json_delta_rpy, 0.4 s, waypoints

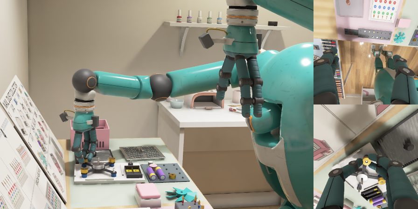R 633 -191 43, 0 0 -100, -57 -82 0, 11, tips 0 -15 145, 12 13 146, -12 13 146. L 383 302 318, 0 0 -100, 0 -100 0, 126, tips 0 75 145, 12 -74 147, -12 -74 147. Base. Camera 746 1070 481, -25 -95 -21, -97 25 4

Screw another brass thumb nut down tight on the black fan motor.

{"right": {"position": {"x": 0.0, "y": 0.0, "z": 1.8}, "rotation": {"roll": -0.1, "pitch": -0.1, "yaw": 1.1}, "grip": 0.12, "thumb": {"thumb_x": 0.0, "thumb_y": -2.5, "thumb_z": -0.1}, "index": {"index_x": 0.0, "index_y": 2.4, "index_z": 0.0}, "middle": {"middle_x": 0.0, "middle_y": 2.3, "middle_z": 0.0}}, "left": {"position": {"x": -0.2, "y": -0.1, "z": 0.2}}, "base": {"forward": 0.0, "left": -0.1, "turn_left": 0.0}}
